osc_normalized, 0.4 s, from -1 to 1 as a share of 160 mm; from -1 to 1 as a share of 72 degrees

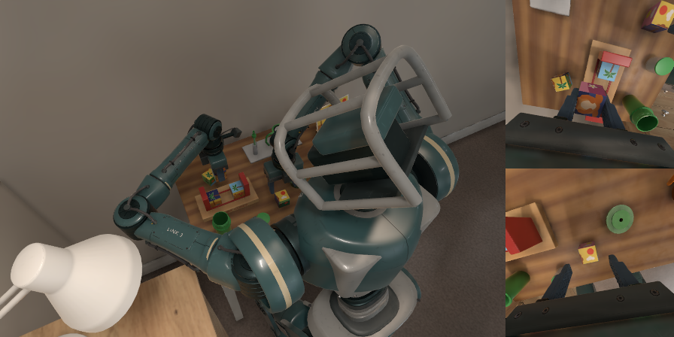R 316 -28 95, -1 0 -100, -21 -98 0, 68. L 459 125 127, 1 -1 -100, -99 17 -1, 39. Base. Camera -166 327 969, 54 -28 -79, -53 -85 -6

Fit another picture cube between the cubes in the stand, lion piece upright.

[0.000, 0.000, 0.000, 0.000, 0.000, 0.000, -0.24, -0.148, 0.031, -0.023, 0.000, 0.000, 0.000, 0.39, 0.000, 0.000, 0.000]
